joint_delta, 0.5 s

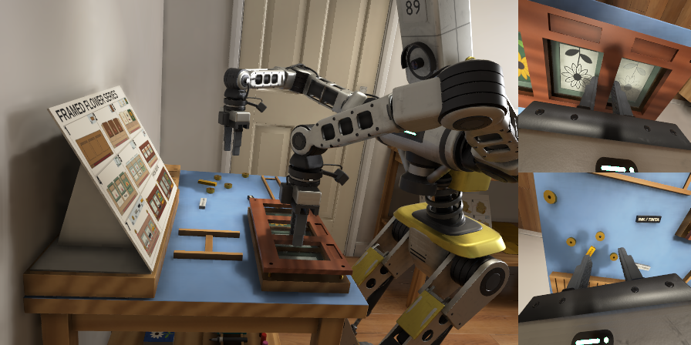R joints 124 62 -122 97 -75 87 -161, 444 -348 131, 0 0 -100, -19 98 0, 47. L joints 116 23 -124 103 -70 64 -126, 422 89 52, 0 0 -100, 25 97 0, 25. Torso joints 286. Base. Camera 783 739 403, -36 -89 -28, -93 34 10

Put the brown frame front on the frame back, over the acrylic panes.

L482497492499483484506475 B500500500
